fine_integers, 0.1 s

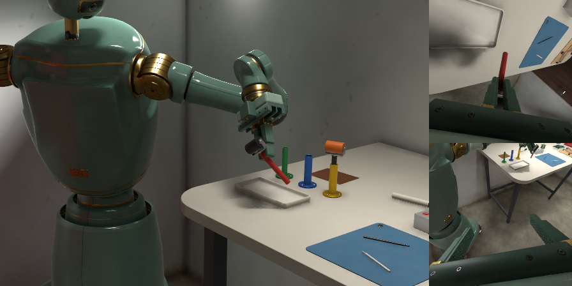R 509 -54 203, -28 76 -58, 84 49 23, 110. L 482 623 120, 58 31 -76, 40 70 59, 11. Camera 1919 952 561, -92 -29 -27, -30 95 1
50888,-5435,20292,-10325,-20825,-8144,11000,48159,62273,11952,7982,24364,6919,1066

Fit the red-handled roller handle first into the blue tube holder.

50876,-5441,20311,-10325,-20834,-8153,11000,46469,62570,13097,5986,24260,6021,20
